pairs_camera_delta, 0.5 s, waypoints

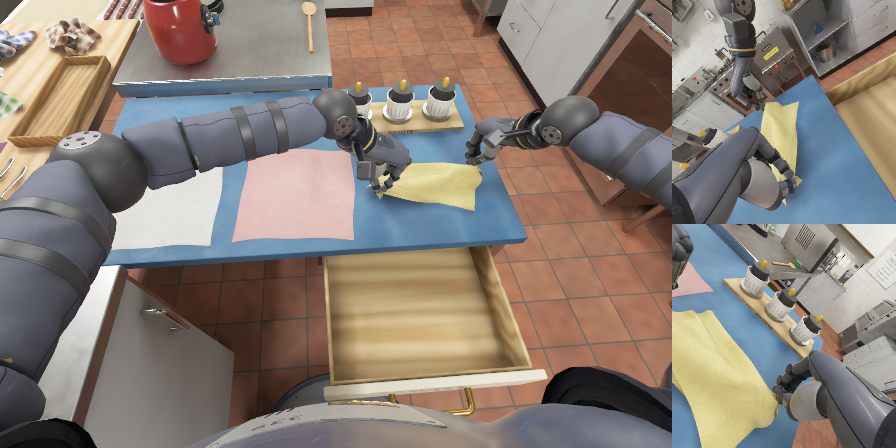R 307 -136 695, 0 52 86, -25 -83 50, 0, tips 17 50 121, 24 55 125, 7 49 123, -10 43 56, -22 42 51. L 102 -78 655, 1 53 85, -96 25 -15, 0, tips 15 -31 124, 18 -44 123, 6 -45 63, -10 -43 56, -22 -41 51. Base. Head -5 58. Camera 1429, 0 -53 -85

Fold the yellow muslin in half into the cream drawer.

R: position x=-1 y=+7 z=-10 rotation rx=-0.1 ry=+0.0 rz=+0.0 thumb thumb_x=+1 thumb_y=+15 thumb_z=-8 index index_x=-4 index_y=-13 index_z=-6 middle middle_x=-1 middle_y=-6 middle_z=-4 ring ring_x=+0 ring_y=+0 ring_z=+0 little little_x=+1 little_y=+0 little_z=+0 | L: position x=-4 y=+2 z=-5 rotation rx=+0.0 ry=-4.1 rz=-6.6 thumb thumb_x=+3 thumb_y=-28 thumb_z=-11 index index_x=+5 index_y=+24 index_z=-14 middle middle_x=+0 middle_y=+0 middle_z=+0 ring ring_x=+0 ring_y=-1 ring_z=+0 little little_x=+0 little_y=+0 little_z=+0 | base forward=+0 left=+0 turn_left=+0.0
